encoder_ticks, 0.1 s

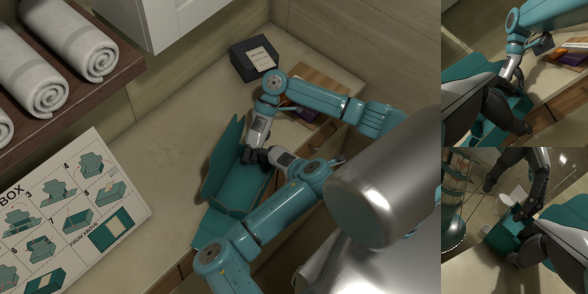R joints 45 25 -35 70 85 -89 -84, 472 -147 888, -1 16 -99, -27 95 16, 3, tips 14 37 123, 21 55 124, 5 56 122. L joints 53 -7 -86 100 2 -101 93, 377 -144 945, 15 -17 -97, -99 -2 -15, 75, tips 15 -2 124, 21 -92 126, 4 -92 125. Torso joints 361. Base. Camera 30 366 2010, 40 -35 -84, -71 -71 -4
2560,2333,1650,2849,3017,1035,1087,3,14,37,123,21,55,124,5,56,122,2649,1967,1072,3189,2066,904,3107,75,15,-2,124,21,-92,126,4,-92,125,361,0,0,2048

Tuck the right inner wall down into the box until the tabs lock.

2545,2342,1650,2887,2993,1063,1150,0,14,69,107,20,40,117,5,43,115,2661,1969,1062,3187,2078,907,3122,76,15,-1,124,21,-93,125,4,-92,125,362,0,0,2048
